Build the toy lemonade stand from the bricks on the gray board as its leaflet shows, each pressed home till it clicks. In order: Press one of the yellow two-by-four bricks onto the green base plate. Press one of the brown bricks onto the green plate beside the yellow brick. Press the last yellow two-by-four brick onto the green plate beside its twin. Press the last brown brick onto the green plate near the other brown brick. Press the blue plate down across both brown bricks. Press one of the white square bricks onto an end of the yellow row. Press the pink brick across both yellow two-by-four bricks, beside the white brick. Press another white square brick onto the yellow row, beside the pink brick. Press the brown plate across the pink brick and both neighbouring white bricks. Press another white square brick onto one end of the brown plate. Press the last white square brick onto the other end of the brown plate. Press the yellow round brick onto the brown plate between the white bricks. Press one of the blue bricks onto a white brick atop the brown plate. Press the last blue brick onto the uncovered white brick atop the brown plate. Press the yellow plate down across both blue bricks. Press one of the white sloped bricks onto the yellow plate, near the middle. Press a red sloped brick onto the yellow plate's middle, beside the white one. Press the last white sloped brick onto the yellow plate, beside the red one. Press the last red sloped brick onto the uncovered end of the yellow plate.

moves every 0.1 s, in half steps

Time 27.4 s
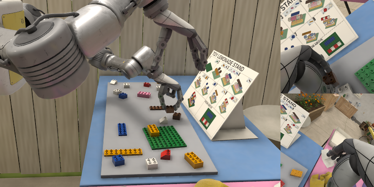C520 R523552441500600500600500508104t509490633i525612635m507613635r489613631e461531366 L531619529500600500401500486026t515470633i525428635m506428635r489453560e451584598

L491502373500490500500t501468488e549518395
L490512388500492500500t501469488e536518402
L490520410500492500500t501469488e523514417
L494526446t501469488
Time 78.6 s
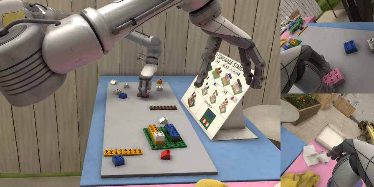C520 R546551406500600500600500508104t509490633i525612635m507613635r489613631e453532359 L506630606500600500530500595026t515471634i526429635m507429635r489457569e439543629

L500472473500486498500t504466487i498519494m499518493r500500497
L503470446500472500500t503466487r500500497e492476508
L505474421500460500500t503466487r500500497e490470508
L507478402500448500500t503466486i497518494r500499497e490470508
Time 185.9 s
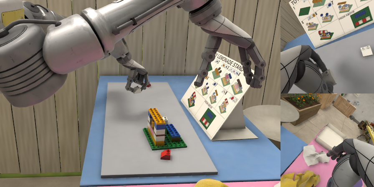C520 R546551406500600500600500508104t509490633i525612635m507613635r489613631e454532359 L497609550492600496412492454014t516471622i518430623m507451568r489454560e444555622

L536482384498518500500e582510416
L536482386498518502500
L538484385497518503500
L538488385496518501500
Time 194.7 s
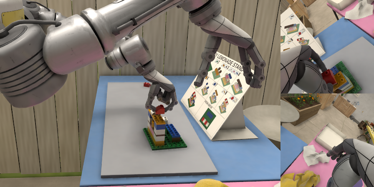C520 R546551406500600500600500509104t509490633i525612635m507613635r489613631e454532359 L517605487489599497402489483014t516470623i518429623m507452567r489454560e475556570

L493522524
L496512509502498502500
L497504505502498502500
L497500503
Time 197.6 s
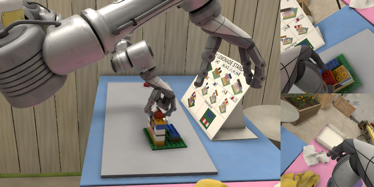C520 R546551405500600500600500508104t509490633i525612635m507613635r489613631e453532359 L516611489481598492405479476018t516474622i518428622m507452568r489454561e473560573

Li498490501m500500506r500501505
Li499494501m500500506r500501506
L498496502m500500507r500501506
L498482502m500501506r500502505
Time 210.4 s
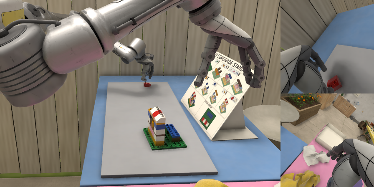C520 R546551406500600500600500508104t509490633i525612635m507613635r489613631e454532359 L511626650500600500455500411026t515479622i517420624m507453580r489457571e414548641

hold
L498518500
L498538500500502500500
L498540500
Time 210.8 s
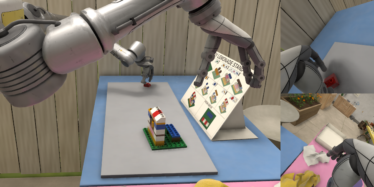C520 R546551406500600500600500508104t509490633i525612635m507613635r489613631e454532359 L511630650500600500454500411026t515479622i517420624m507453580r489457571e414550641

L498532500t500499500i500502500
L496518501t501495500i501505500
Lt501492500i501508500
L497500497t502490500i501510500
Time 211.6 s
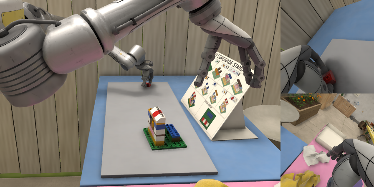C520 R546551406500600500600500509104t509490633i525612635m507613635r489613631e454532359 L511635650500600500454500411015t516471621i518428623m507453577r489456569e415553640

L498490498500502500500t500493499i501507498m500500496r500500497
L498482492500506500500t500493499m500500497r500500497
L499476478500518500500t500493499i501507499m500500497r500500497
L498474462500530498500t500493499i501507498m500500497r500500497
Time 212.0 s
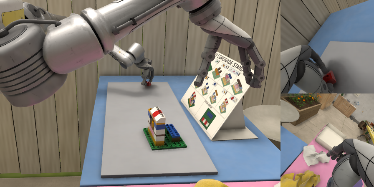C520 R546551406500600500600500509104t509490633i525612635m507613635r489613631e454532359 L511632646500600500445500416013t516470622i518429624m507453573r489456566e413551641

L498474443502544498500t500493499i501508498m500500497r500499497
L500474433502554500500t500493498i501509497m500500497r500499497e486470509
L500476426500560500500e487474507
L500478426500560498500t500493498m500499498r500499498e485482505
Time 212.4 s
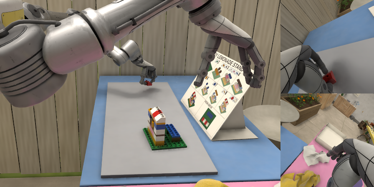C520 R546551406500600500600500508104t509490633i525612635m507613635r489613631e454532359 L511627631501600502417502445013t516470622i518429624m507453570r489455562e409546643

L498480427500560498500e489482505
L498482425498560498500e497482503
L500480424498560498500t500493498m500499499r500499499e502480502
L498480427498562498500t500493498e508478500
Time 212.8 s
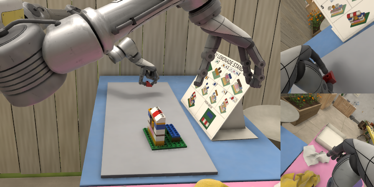C520 R546551406500600500600500508104t509490633i525612635m507613635r489613631e454532359 L511623615503600501401503487014t516470622i518429624m507452568r489454561e407541644

L498482427498562498500t500493498e514478497
L500480426497560497500t500493498e523476495
L500482426497560497500t500493498
L498486427498560498500t500493498
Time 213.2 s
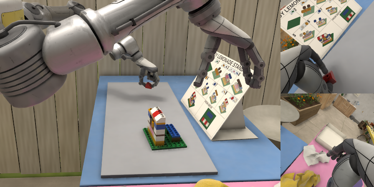C520 R546551406500600500600500508104t509490633i525612635m507613635r489613631e454533359 L511620599505600499406505533014t516470622i518429624m507451568r489454561e411536643

L500480426498560498500t500493498
L500482424498560498500t500493498
L500482426498560500500t500493499
L500482426498560500500t500493499
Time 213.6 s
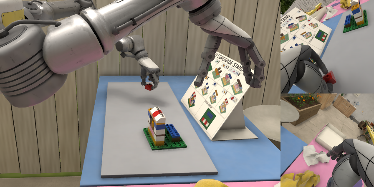C520 R546551406500600500600500508104t509490633i525612635m507613635r489613631e454532359 L512616583504600496430506571014t516470622i518429624m507451568r489454561e421527639

L500482424498560500500t500493498
L499482422498562500500t500492498
L499482422498562500500t500492498
L500484424496560501500t500492498
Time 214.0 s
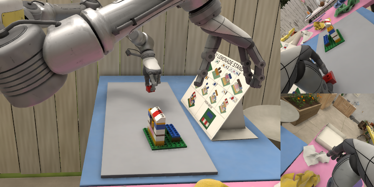C520 R546551406500600500600500509104t509490633i525612635m507613635r489613631e454532359 L512613568503600494463507593014t516470622i518429624m507451568r489454561e432530633

L502484424496560501500t500492498
L502484424498560502500t500492498e576530444
L500484424498562502500t500492498e577526438
L500484424498562502500t500492498e577526430
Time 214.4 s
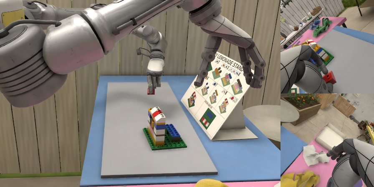C520 R546551406500600500600500508104t509490633i525612635m507613635r489613631e453532359 L512610550499600491514509599014t516470622i518429624m507451568r489454561e446536623

L502486424498560500500t500492498e575522424
L502486424498560500500t500492498e574518416
L500486426498560502500t500492498e574518406
L500486424498560502500t500492498e571514396
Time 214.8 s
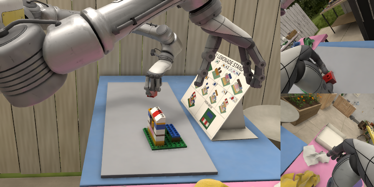C520 R546551406500600500600500508104t509490633i525612635m507613635r489613631e453532359 L513607533494599491557511582014t516470622i518429624m507451568r489454561e461540607

L500490424498560502500t500492498e566512389
L500488424500560502500t500492498
L500490426500560502500t500492498
L500492426500558502500t500492498
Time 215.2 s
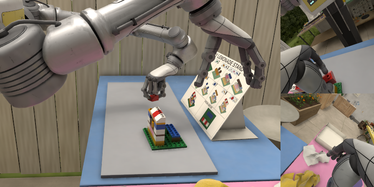C520 R546551405500600500600500508104t509490633i525612635m507613635r489613631e453532359 L513605517489599494587513548014t516470622i518429624m507451568r489454561e474542583

L498496435500552500500t500492498
L498500443500544500500t500492498e523500391
L498508464502530500500t500492498
L498512480502518500500t500492498
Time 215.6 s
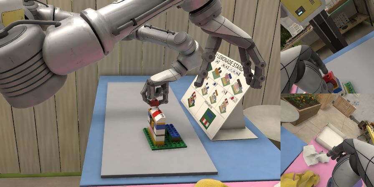C520 R546551405500600500600500508104t509490633i525612635m507613635r489613631e453532359 L513607506487599497597514522014t516470622i518429624m507451568r489454561e478542562

L497510495t500492498
Lt500492498
Lt499492498
Lt499492498
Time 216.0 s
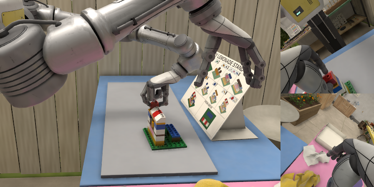C520 R546551406500600500600500509104t509490633i525612635m507613635r489613631e453532359 L513608506487599498597513520014t516470622i518429624m507451568r489454561e479543560

Lt499492498
Lt499492498
L497498503t499492498
L495498505t499492498
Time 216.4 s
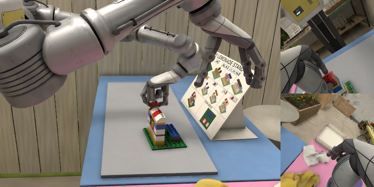C520 R546551405500600500600500508104t509490633i525612635m507613635r489613631e453532359 L513608506487599498597513520014t516470622i518429624m507451568r489454561e479543560

Lt499492498
Lt499492498
Lt499492498
Lt499492498
L496498501504502501500t499492498
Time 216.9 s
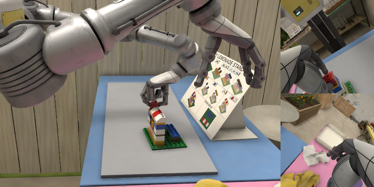C520 R546551405500600500600500509104t509490633i525612635m507613635r489613631e453532359 L513608506487599498597513520014t516470622i518429624m507451568r489454561e479543560

L495498497511504504500t499492498
L496498493511504504500t499492498
L497502495506502501500t499492498
L498504498t499492498
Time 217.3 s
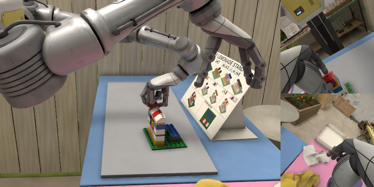C520 R546551405500600500600500508104t509490633i525612635m507613635r489613631e453532359 L513608505485599505597514519014t516470622i518429624m507451568r489454561e479543555

L497504503t499492498
L497504503t499492498
L496504501t499492498
L496504501t499492498
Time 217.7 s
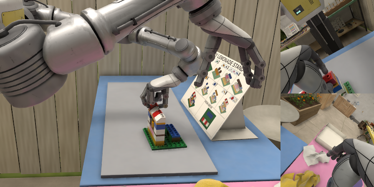C520 R546551405500600500600500509104t509490633i525612635m507613635r489613631e453532359 L513609505485599505597514519014t516470622i518429624m507451568r489454561e479544554

L496506501t499492498
Lt499492498
L497504503t499493498
Lt499492498
Lt499492498
Lt499492498
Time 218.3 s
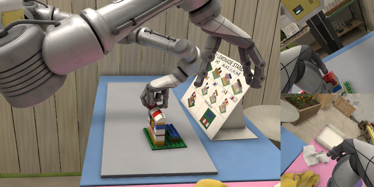C520 R546551405500600500600500508104t509490633i525612635m507613635r489613631e453532359 L513610505485599505597514518014t516470622i518429624m507451568r489454561e479545554

L498502502500500502500t499492498
L498496502501500504500t499492499
Lt499493499
Lt499493498
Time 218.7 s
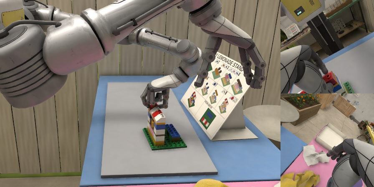C520 R546551405500600500600500508104t509490633i525612635m507613635r489613631e453532359 L513610505483598505597516519014t516470622i518429624m507451568r489454561e479545553

L497500503t499492498
L497502503500500500500t499492498
L497504503t499493498
Lt499493498
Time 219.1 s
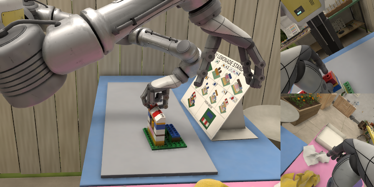C520 R546551405500600500600500508104t509490633i525612635m507613635r489613631e453532359 L513610505483598505597516519014t516470622i518429624m507451568r489454561e479545552

Lt499493498
Lt499493498
Lt499493498
L497500503t499493498
L496496501t499493498
L496494501t499493498
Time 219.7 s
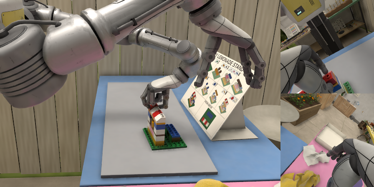C520 R546551405500600500600500508104t509490633i525612635m507613635r489613631e453532359 L513610505483598505597516519014t516470622i518429624m507451568r489454561e479545552

L497496503t499492498
L497498503t499492498
L496502501t499492498
L496502501t499492498
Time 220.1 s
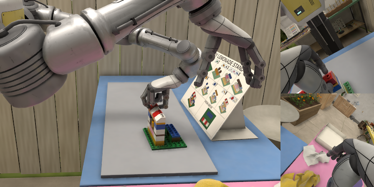C520 R546551405500600500600500509104t509490633i525612635m507613635r489613631e453532359 L513610505483598505597516519014t516470622i518429624m507451568r489454561e479545552

Lt499492498
L496502501t499492498
Lt499492498
Lt499492498
L496500501498502500500t499492498
L494496501t498492498
L494494501t498492498
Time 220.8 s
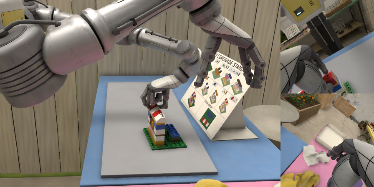C520 R546551405500600500600500509104t509490633i525612635m507613635r489613631e453532359 L513610505483598505597516518014t516470622i518429624m507451568r489454561e479545552

Lt498492498
L496500501t498492498
L497504503t498492498
Lt498492498
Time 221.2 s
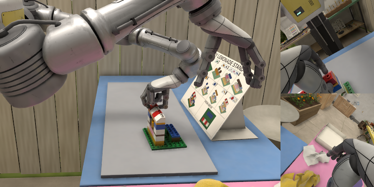C520 R546551405500600500600500508104t509490633i525612635m507613635r489613631e453532359 L513610505483598504597516518014t516470622i518429624m507451568r489454561e479545552

Lt498492498
Lt498492498
Lt498492498i502509496
Lt498493498
L497508503498500502500t499488497i503513494
L497514503497500507500t499483495i503518492
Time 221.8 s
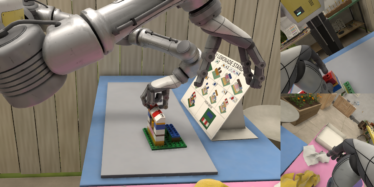C520 R546551405500600500600500508104t509490633i525612635m507613635r489613631e453532359 L513610505482598504597517518014t516470622i518429623m507451568r489454561e479546552

L497520503499500506500t499483495e497510466
L497522503t499483495e498506472
L497520503t501485496i503517493e499504478
Lt501485497e499504484
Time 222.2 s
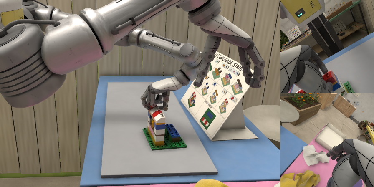C520 R546551405500600500600500508104t509490633i525612635m507613635r489613631e454532359 L513611505479598504596520517013t517469620i518428623m507451568r489454561e479545548

L495514503t500493499i501509497
L495506503t500500501i500501500
L495500503t500501500i500499500
L495496503t500501500
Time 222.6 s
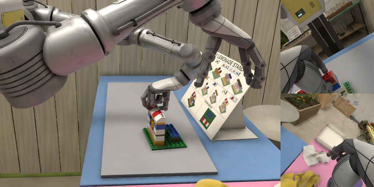C520 R546551405500600500600500509104t509490633i525612635m507613635r489613631e454532359 L513611505479598504596520518014t517470620i518428623m507451568r489454561e479545549

L495494503t500501500i500499500
Lt500501500i500499500
Lt499505500i499495500m500500501r500500501
Lt498509501i499493500m500501505r500502505
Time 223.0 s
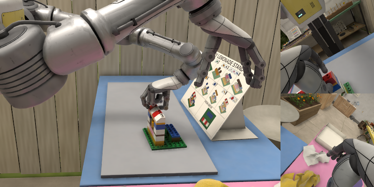C520 R546551405500600500600500509104t509490633i525612635m507613635r489613631e453532359 L513611505479598504596520518016t516471620i518427623m507451568r489454561e479544550

Lt499507501m500502508r500503507
Lm500502508r500502507
L496490501t500502501i500498500m500500506r500501505
L496472501t499505503i500495502m500500504r500500503
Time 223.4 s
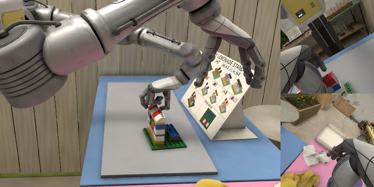C520 R546551405500600500600500508104t509490633i525612635m507613635r489613631e453532359 L512611505479598504596520518026t515479621i517420623m507454577r489457568e479544550

L490450500t498509506i500492506r500500502e502468508
L479428496500500498500t498509508i500491508e503454524
L457422489499500494500t498509506r500500501e501448549
L426430479498500492500t500502502e497452562
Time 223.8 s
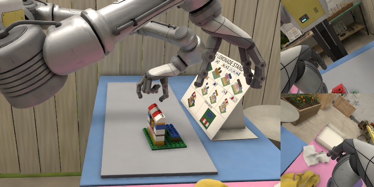C520 R546551405500600500600500509104t509490633i525612635m507613635r489613631e453532359 L510599504481598504597518517041t513488629i517410631m507453580r489457571e479534558

L402446472498500490500t500501501e495460561
L390464467495498489500t500499500e493470553
L386480464495498489500e491474541
L386486464496498491500e492478528
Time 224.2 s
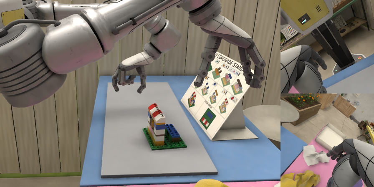C520 R546551405500600500600500508104t509490633i525612635m507613635r489613631e453532359 L486589496492600502598507517042t512489631i517409632m507453580r489457571e477525570

L392494466496498491500e495484515
L403500470496500491500e497490507
L423508478497500495500e501500496
L454512488497500497500
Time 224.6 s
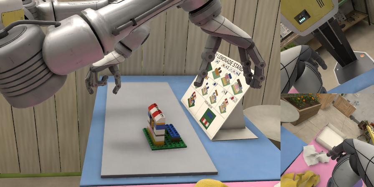C520 R546551405500600500600500509104t509490633i525612635m507613635r489613631e454532359 L466589489500600501598500517042t512489630i517409632m507453580r489457571e477521572

L476512495
hold
hold
hold
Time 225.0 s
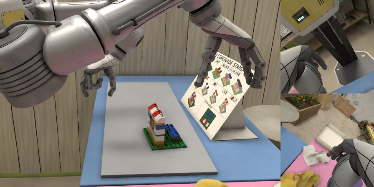C520 R546551405500600500600500509104t509490633i525612635m507613635r489613631e454532359 L464590488500600501598500518042t512489630i517409632m507453580r489457571e477522572

hold
hold
hold
hold
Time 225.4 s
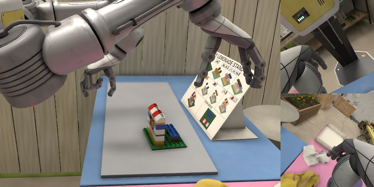C520 R546551405500600500600500509104t509490633i525612635m507613635r489613631e454532359 L463590488500600500598500518042t512489630i517409632m507453580r489457571e477522572

hold
hold
hold
hold
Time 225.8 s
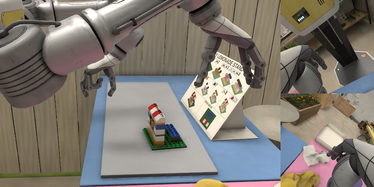C520 R546551405500600500600500508104t509490633i525612635m507613635r489613631e454532359 L464590488500600500598500518042t512489630i517409632m507453580r489457571e477522572

done
